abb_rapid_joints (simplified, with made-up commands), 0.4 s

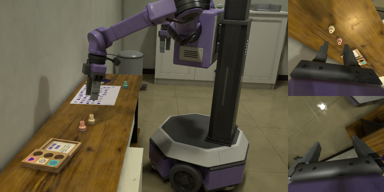R joints 165 -16 -19 138 45 -44 -32, 344 -315 166, 0 0 -100, 0 100 0, 94. L joints 42 125 117 122 -65 -69 76, 312 553 133, 11 14 -99, -79 61 0, 44. Torso joints 374. Base. Camera -285 1415 502, 38 -86 -34, -91 -42 3
T_ROB_R: MoveAbsJ [165.2,-16.2,-19.0,137.8,45.1,-43.9,-31.7], v10, fine, tool0;
T_ROB_R: g_MoveTo 94.0;
T_ROB_L: MoveAbsJ [41.7,124.7,117.2,122.2,-65.5,-69.0,76.1], v10, fine, tool0;
T_ROB_L: g_MoveTo 44.2;
Set_torso [374.3];
Set_base [0.0,0.0,0.0];

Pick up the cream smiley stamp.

T_ROB_R: MoveAbsJ [165.2,-16.5,-18.7,137.7,45.2,-44.0,-31.3], v50, fine, tool0;
T_ROB_L: MoveAbsJ [42.0,125.1,116.7,122.3,-65.5,-68.6,75.6], v80, fine, tool0;
Set_base [0.0,0.0,-2.5];
